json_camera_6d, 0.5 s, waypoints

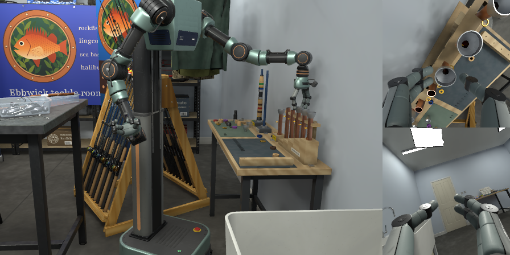R -265 -17 1274, -8 -24 -97, -96 26 1, 31, tips 0 -25 145, 12 23 147, -12 23 147. L 538 -105 1639, -2 97 22, -82 11 -55, 50, tips 0 34 146, 12 -33 147, -12 -33 147. Base. Camera 496, 1 -97 -22
{"right": {"position": [-0.265, -0.017, 1.274], "rotation": [-0.253, -0.933, 0.257, -0.964, 0.264, 0.012], "gripper": 0.031, "thumb": [0.000, -0.025, 0.145], "index": [0.012, 0.023, 0.147], "middle": [-0.012, 0.023, 0.147]}, "left": {"position": [0.538, -0.105, 1.639], "rotation": [0.565, 0.196, -0.801, -0.825, 0.109, -0.555], "gripper": 0.050, "thumb": [0.000, 0.034, 0.146], "index": [0.012, -0.033, 0.147], "middle": [-0.012, -0.033, 0.147]}, "base": [0.000, 0.000, 0.000]}

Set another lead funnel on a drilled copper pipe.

{"right": {"position": [-0.265, -0.017, 1.274], "rotation": [-0.253, -0.932, 0.258, -0.964, 0.265, 0.012], "gripper": 0.031, "thumb": [0.000, -0.025, 0.145], "index": [0.012, 0.024, 0.147], "middle": [-0.012, 0.023, 0.147]}, "left": {"position": [0.535, -0.127, 1.644], "rotation": [0.590, 0.193, -0.784, -0.807, 0.115, -0.579], "gripper": 0.050, "thumb": [0.000, 0.034, 0.146], "index": [0.012, -0.033, 0.147], "middle": [-0.012, -0.033, 0.147]}, "base": [0.000, 0.000, 0.000]}
